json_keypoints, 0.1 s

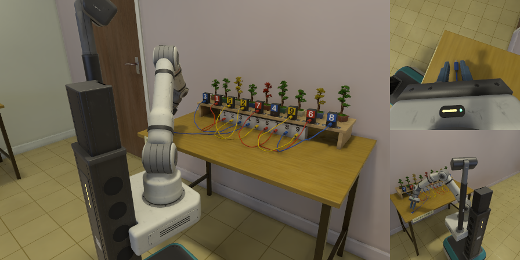R 373 502 71, -34 46 -82, 81 58 -1, 26. Base. Camera -370 -766 568, 57 74 -36, 78 -63 -4
{"arm": {"points": [413.7, 446.6, 169.1, 354.5, 488.6, 70.8, 391.8, 515.4, 70.5]}, "base": [0.0, 0.0, 0.000]}

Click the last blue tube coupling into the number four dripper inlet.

{"arm": {"points": [414.2, 446.1, 160.9, 355.4, 488.5, 62.6, 392.9, 515.0, 62.3]}, "base": [0.1, 0.0, 0.000]}
